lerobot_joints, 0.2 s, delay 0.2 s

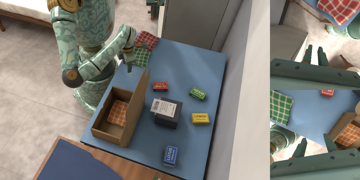R joints 44 53 -49 133 116 -135 74, 341 -236 155, -1 -1 -100, 67 -74 0, 52. L joints 30 61 -45 130 97 -116 24, 329 279 97, -1 0 -100, -94 -33 1, 18. Torso joints 348. Base. Camera 638 -946 1063, -19 53 -83, 94 34 0
{"right_j1.pos": 44.2, "right_j2.pos": 53.1, "right_j3.pos": -48.9, "right_j4.pos": 132.6, "right_j5.pos": 116.3, "right_j6.pos": -135.0, "right_j7.pos": 73.6, "right_grip.pos": 47, "left_j1.pos": 29.7, "left_j2.pos": 60.7, "left_j3.pos": -44.5, "left_j4.pos": 129.9, "left_j5.pos": 97.3, "left_j6.pos": -115.6, "left_j7.pos": 23.6, "left_grip.pos": 17, "t1.pos": 348.1, "forward.pos": 0.0, "left.pos": 0.0, "turn_left.pos": 0.0}

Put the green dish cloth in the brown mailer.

{"right_j1.pos": 44.4, "right_j2.pos": 42.7, "right_j3.pos": -55.8, "right_j4.pos": 133.1, "right_j5.pos": 114.4, "right_j6.pos": -141.5, "right_j7.pos": 71.8, "right_grip.pos": 47, "left_j1.pos": 29.6, "left_j2.pos": 60.8, "left_j3.pos": -44.5, "left_j4.pos": 129.9, "left_j5.pos": 97.2, "left_j6.pos": -115.5, "left_j7.pos": 23.5, "left_grip.pos": 17, "t1.pos": 348.3, "forward.pos": -0.1, "left.pos": 0.1, "turn_left.pos": 0.0}
